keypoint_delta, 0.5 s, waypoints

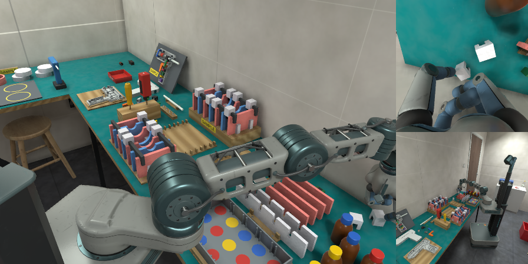R 545 635 617, 21 97 8, -6 -7 100, 46, tips 0 -32 157, -14 0 131, 0 32 158, 23 0 97. Base. Camera 699, 0 53 85, 100 -1 0

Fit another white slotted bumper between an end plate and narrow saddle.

R503532498499499505499500496i498500499m500500500r501500501 B500500500
